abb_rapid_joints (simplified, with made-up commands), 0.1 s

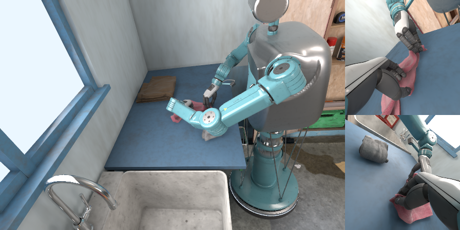R joints 29 46 -61 139 16 -70 41, 343 -92 883, 8 6 -99, 81 58 10, 1, tips 17 38 124, 21 53 126, 9 54 126. L joints 65 14 -75 66 106 -59 -70, 465 -48 870, -5 -22 -97, 24 94 -23, 33, tips 15 -26 124, 22 -73 126, 4 -76 125. Torso joints 328. Base. Camera 316 922 1634, 20 -77 -61, -98 -12 -17
T_ROB_R: MoveAbsJ [29.3,45.7,-60.7,138.7,15.9,-69.7,40.8], v10, fine, tool0;
T_ROB_R: g_MoveTo 0.6;
T_ROB_R: Set_thumb [17.3,37.9,124.3];
T_ROB_R: Set_index [21.3,53.4,126.1];
T_ROB_R: Set_middle [9.1,53.7,125.7];
T_ROB_L: MoveAbsJ [65.3,13.7,-74.9,66.1,106.4,-59.2,-70.3], v10, fine, tool0;
T_ROB_L: g_MoveTo 33.2;
T_ROB_L: Set_thumb [15.0,-26.2,123.8];
T_ROB_L: Set_index [22.1,-72.5,125.8];
T_ROB_L: Set_middle [3.5,-76.1,125.2];
Set_torso [328.2];
Set_base [0.0,0.0,0.0];

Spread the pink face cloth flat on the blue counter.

T_ROB_R: MoveAbsJ [29.3,45.6,-60.7,138.7,16.0,-69.7,40.8], v10, fine, tool0;
T_ROB_R: g_MoveTo 0.0;
T_ROB_R: Set_thumb [20.7,76.2,103.4];
T_ROB_R: Set_index [18.5,25.5,110.9];
T_ROB_R: Set_middle [5.1,39.5,117.3];
T_ROB_L: MoveAbsJ [66.4,13.1,-76.5,66.7,104.2,-58.9,-67.6], v80, fine, tool0;
T_ROB_L: g_MoveTo 52.8;
T_ROB_L: Set_thumb [16.0,-8.2,123.8];
T_ROB_L: Set_index [20.9,-76.4,125.7];
T_ROB_L: Set_middle [4.3,-77.3,125.1];
Set_base [0.1,-0.2,0.0];
